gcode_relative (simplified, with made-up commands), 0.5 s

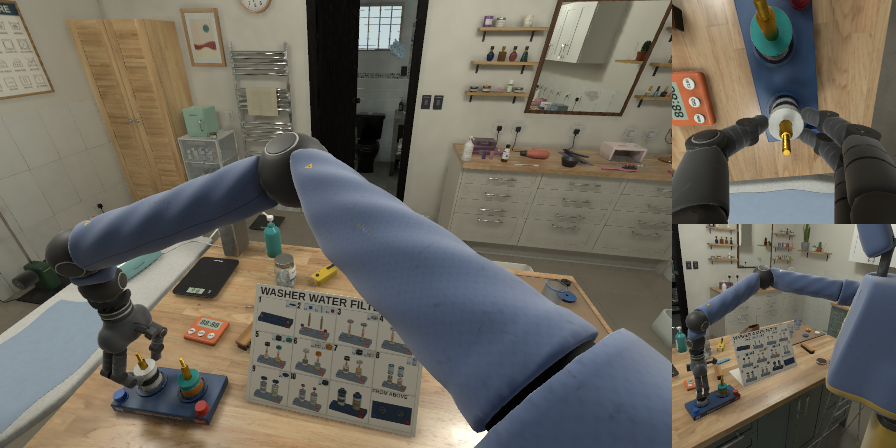R 718 313 105, 0 0 -100, -82 57 0, 41, tips 0 -32 177, 15 31 178, -15 32 178. Base. Camera 146 -23 787, 83 -22 -51, -25 -97 0

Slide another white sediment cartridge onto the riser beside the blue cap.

G91 G1 X0.0 Y0.0 Z0.0 A0.0 B0.0 C0.0 S56.6
M100 (thumb) 0.0 -10.2 0.3
M100 (index) 0.0 8.6 0.2
M100 (middle) 0.0 7.4 0.2
